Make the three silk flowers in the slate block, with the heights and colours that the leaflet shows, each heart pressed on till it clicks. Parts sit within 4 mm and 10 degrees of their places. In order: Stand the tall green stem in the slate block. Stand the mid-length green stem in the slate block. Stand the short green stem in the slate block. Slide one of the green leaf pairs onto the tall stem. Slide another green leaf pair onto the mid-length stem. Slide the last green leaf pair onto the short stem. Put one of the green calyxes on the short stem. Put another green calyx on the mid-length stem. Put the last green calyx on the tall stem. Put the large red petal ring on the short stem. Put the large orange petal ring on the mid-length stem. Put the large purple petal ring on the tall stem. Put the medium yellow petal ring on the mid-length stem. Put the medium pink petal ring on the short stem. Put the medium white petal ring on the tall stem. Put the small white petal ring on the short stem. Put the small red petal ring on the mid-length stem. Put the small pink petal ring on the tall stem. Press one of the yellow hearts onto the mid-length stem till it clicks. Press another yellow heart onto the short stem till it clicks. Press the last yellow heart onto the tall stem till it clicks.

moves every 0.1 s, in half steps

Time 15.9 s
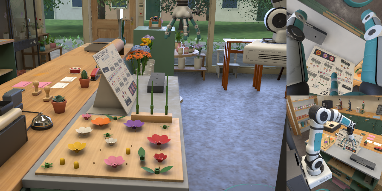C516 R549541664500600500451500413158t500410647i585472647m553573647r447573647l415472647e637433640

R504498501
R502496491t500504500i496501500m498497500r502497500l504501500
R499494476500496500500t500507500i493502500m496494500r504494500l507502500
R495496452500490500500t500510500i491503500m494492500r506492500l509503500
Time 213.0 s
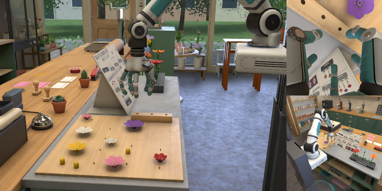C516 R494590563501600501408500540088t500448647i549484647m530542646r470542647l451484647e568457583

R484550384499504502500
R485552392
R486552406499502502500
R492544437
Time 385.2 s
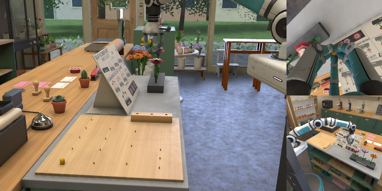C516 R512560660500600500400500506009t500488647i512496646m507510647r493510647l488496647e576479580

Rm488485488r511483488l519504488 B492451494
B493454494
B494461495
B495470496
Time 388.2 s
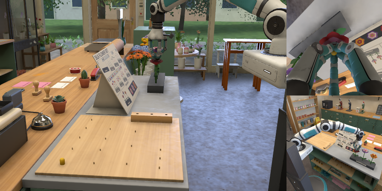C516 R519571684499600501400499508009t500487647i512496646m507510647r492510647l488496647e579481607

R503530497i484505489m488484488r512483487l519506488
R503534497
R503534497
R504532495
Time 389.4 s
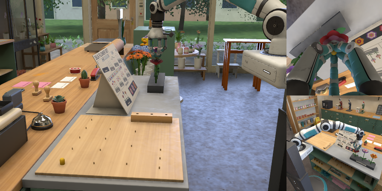C516 R518568684500600500400500508009t500487647i512495646m507509646r493509647l488496647e580480607

R497456497
R496458499
R496466499
R499480502
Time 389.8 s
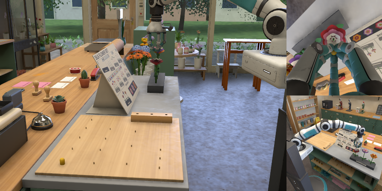C516 R517561685500600500400500508009t500487647i512495646m507509647r493509647l488496647e580479606

hold
hold
hold
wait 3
R505508497
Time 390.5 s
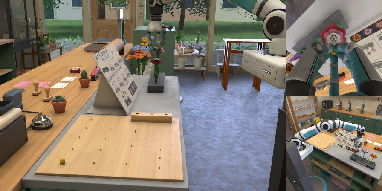C516 R517560685500600500400500508009t500487647i512495646m507509647r493509647l488496647e580479606

R508520494
R509530492
R508534494
R505528497
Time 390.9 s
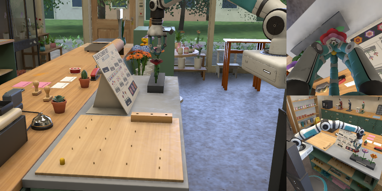C516 R518567684500600500400500508009t500487647i512495646m507509647r493509647l488496647e580479606

R504518498
R503510497
R503510497t500514492i484506490m487484487r512483487
R501512498
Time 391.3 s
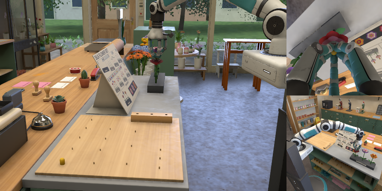C516 R519570684500600500400500508009t500487647i512495646m507509646r493509647l488496647e579480607

R501514498
R503512497
R503512497
R503516497
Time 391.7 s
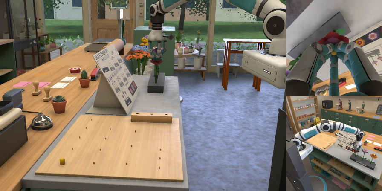C516 R518572684500600500400500508009t500487647i512495646m507509646r493509647l488496647e579481607

R503520497
hold
Rt500515492m488484489r512484488
R504506495
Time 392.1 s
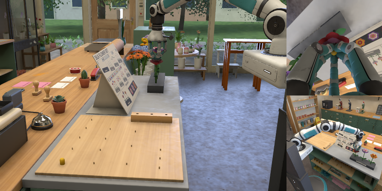C516 R518573684499600501400499508008t500487647i512496646m507509646r493509647l488496647e579482607

R503494497
R503494497
Ri483506489m488484487r512483487
hold
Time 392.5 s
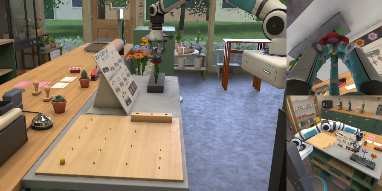C516 R518572684500600500400500508009t500487647i512496646m507510647r493510647l488496647e579481607

hold
hold
hold
R503494500t500508496i490503495m493491494r507490494l511503494
Rt500501500i499500500m499499500r501499500l501500500
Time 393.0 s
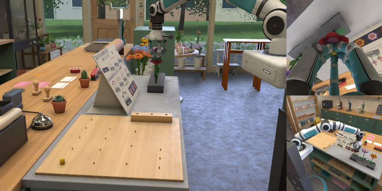C516 R518572684500600500400500508009t500487647i512496646m507510647r493510647l487496647e579481607

R503494497t500499500i501500500m500501500r500501500l499500500
R503492497r500500499
Rt500499499i501500499m500500499r500500499l500500499
R501492498m501500499r499500499l499500499
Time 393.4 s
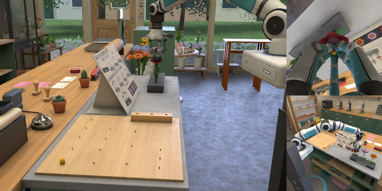C516 R519571684500600500400500508013t500485648i514495647m508511648r492512648l486496647e579481607

Rt500496499i504499499m503503499r497503499l496499499
Rt500492499i508498500m505508499r495507499l492497499
Rt500491499i509497500m505509499r495508499l492497499
Rt500495500i506498501m503506500r497505500l495498500
